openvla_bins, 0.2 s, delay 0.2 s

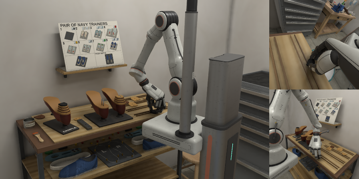R 132 130 1922, -6 89 45, 95 19 -26, 22, tips 22 43 176, 34 83 178, 9 90 177, -14 57 90, -30 56 80. Base. Camera 717, 0 -96 -29

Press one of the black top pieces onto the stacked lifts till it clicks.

128 126 127 128 128 128 11 129 129 127 128 128 128 128 127 128 128 129 126 128 129 126 128 128 128
